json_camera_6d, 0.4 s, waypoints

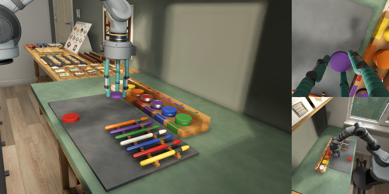R -116 -20 885, -7 94 34, -5 -35 94, 54. Base. Camera 1158, 5 -94 -34
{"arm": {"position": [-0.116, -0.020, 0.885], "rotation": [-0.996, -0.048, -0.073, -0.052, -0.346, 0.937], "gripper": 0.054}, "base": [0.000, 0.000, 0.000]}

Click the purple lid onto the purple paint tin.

{"arm": {"position": [-0.014, -0.009, 0.870], "rotation": [-0.997, -0.038, -0.069, -0.052, -0.346, 0.937], "gripper": 0.046}, "base": [0.000, 0.000, 0.000]}
